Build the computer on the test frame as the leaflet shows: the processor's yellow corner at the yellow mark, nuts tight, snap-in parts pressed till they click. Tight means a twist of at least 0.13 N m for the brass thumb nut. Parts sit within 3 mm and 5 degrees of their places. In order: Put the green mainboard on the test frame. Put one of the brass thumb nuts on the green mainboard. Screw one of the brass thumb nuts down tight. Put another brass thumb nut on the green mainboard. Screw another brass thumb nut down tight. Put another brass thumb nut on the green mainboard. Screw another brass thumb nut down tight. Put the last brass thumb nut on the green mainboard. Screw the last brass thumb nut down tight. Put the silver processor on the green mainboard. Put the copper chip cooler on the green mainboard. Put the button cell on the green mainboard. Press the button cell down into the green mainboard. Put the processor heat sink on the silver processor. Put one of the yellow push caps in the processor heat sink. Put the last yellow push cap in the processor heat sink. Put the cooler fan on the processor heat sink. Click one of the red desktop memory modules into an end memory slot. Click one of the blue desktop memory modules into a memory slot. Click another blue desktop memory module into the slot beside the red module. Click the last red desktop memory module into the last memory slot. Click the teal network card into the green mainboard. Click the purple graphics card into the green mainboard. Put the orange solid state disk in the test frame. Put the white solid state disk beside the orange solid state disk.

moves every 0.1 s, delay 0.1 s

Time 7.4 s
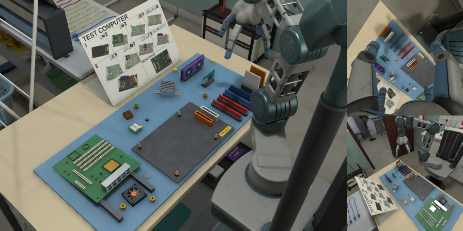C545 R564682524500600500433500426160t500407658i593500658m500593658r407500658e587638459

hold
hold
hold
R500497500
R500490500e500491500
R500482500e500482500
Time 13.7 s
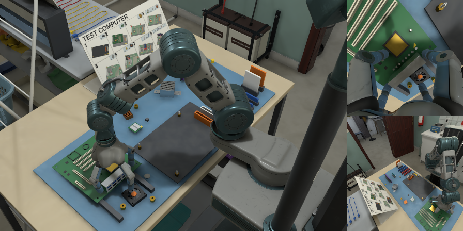C545 R458749435508599493575490435114t500434657i567500657m500567657r433500657e507638448

Rt500505500i495500500m500495500r505500500
Rt500505500i499500500m500495500r505500500
Rt500505500m500495500r501500500
Rt500505500m500495500r499500500
Rt500505500m500495500r499500500
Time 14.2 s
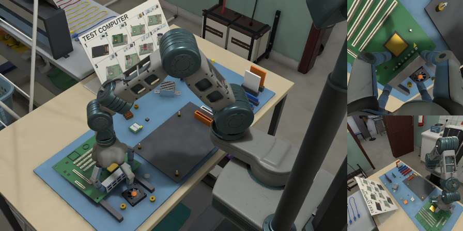C545 R458749435508599493575490435099t500442657i564500657m500560657r437500657e507638448

Rt500505500m500495500
Rt500505500m500495500
Rt500505500m500495500
Rt500505500m500495500
Rt500505500m500495500
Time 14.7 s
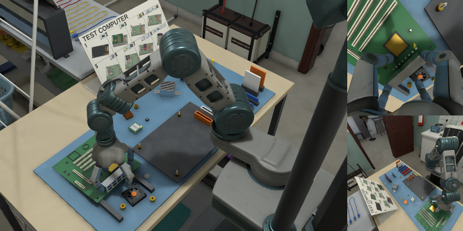C545 R458749435508599493575489435084t500450658i564500657m500552657r436500657e507638448

Rt500505500m500495500
Rt500505500m500495500
Rt500505500m500495500
Rt500505500m500495500
Rt500505500m500495500
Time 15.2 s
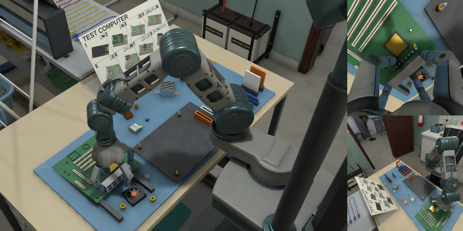C545 R458749435508599493575489435069t500458658i564500657m500545657r436500657e507638448

Rt500505500m500495500
Rt500505500m500495500
Rt500505500m500495500
Rt500505500m500495500
Rt500505500m500495500
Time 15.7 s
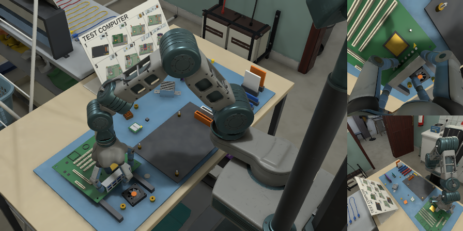C545 R458749435508599493575489435054t500466658i564500657m500538657r436500657e507638448

Rt500505500m500495500
Rt500505500m500495500
Rt500505500m500495500
Rt500505500m500495500
Rt500505500m500495500
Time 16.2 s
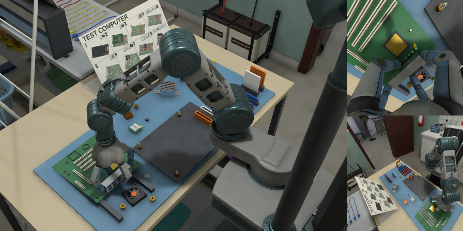C545 R458749435508599493575489435038t500473658i564500657m500531657r436500657e507638448

Rt500505500m500495500
Rt500505500m500495500
Rt500505500m500495500
Rt500501500m500495500
Rm500495500
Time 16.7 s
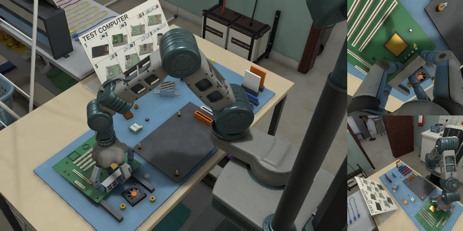C545 R457749435508599493575490435024t500480658i564500657m500523657r436500657e507638448

Rm500495500
Rt500507497i491500500m500492497r509500500
R500501500t500519490i471500496m500477486r529500496
Rt500528483i453500489m500463473r546500489
Rt500530480i449500485m500460469r550500485
Rt500529481
